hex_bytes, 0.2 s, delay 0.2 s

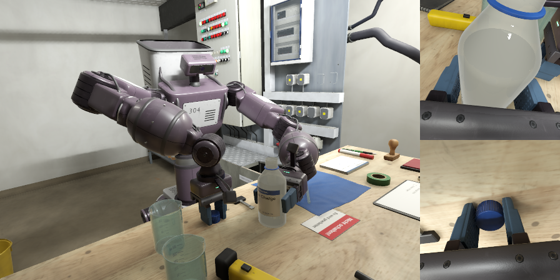R -15 346 569, -1 100 -1, -83 -1 -56, 33. L 128 300 548, -67 18 -73, -74 1 68, 64. Camera 361, -2 25 97, 100 7 0

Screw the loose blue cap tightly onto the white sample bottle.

800801778800800800C11800800800800800800674
